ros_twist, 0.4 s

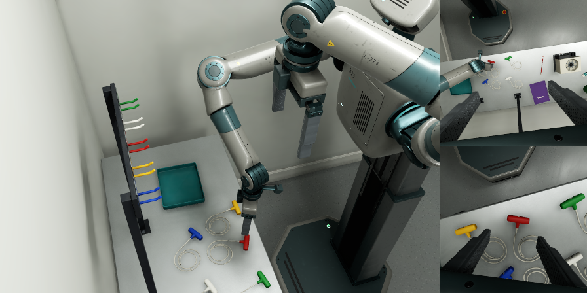R 462 22 142, 5 -3 -100, 40 91 -1, 86. L 466 239 818, 0 0 -100, 0 100 0, 128. Camera 775 804 1453, -18 -65 -74, -96 28 -1

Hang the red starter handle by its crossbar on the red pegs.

right_twist: {linear: {x: -0.007, y: 0.021, z: -0.107}, angular: {x: 0.00, y: -0.01, z: -0.01}}
right_gripper: {position: 0.086}
left_twist: {linear: {x: 0.000, y: 0.000, z: 0.000}, angular: {x: 0.00, y: 0.00, z: 0.00}}
left_gripper: {position: 0.128}
